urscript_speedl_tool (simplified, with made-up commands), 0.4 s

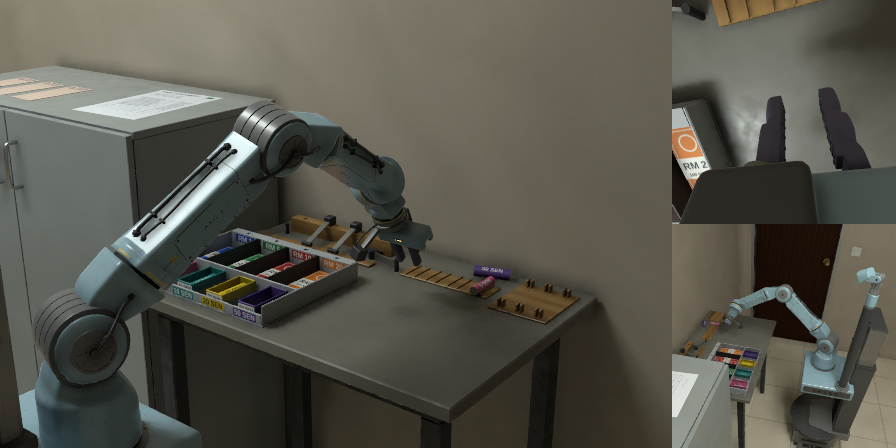R 126 636 1666, 28 89 35, 78 0 -63, 27. Base. Camera 724, 0 32 95, 100 1 0

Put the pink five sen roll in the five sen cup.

speedl(in_tool([0.106, 0.174, 0.074, -0.01, 0.14, -0.01]), a=5)
rq_move(159)
set_base([0.000, 0.000, 0.000])
